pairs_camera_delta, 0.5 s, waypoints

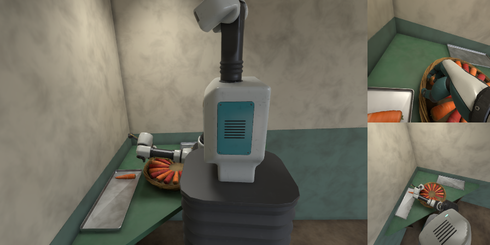R -231 222 1247, -26 86 43, 35 -33 87, 19, tips 15 23 124, 16 71 125, 6 43 74, -10 40 65, -22 39 59. Base. Camera 717, -5 -94 -34

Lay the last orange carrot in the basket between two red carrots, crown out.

position x=-78 y=+45 z=-61 rotation rx=-2.8 ry=-14.6 rz=-15.9 grip=-1 thumb thumb_x=+0 thumb_y=+1 thumb_z=+0 index index_x=-1 index_y=+0 index_z=+0 middle middle_x=+0 middle_y=+0 middle_z=-1 ring ring_x=+0 ring_y=+0 ring_z=+0 little little_x=+0 little_y=+0 little_z=+0 | base forward=+0 left=+0 turn_left=+0.0
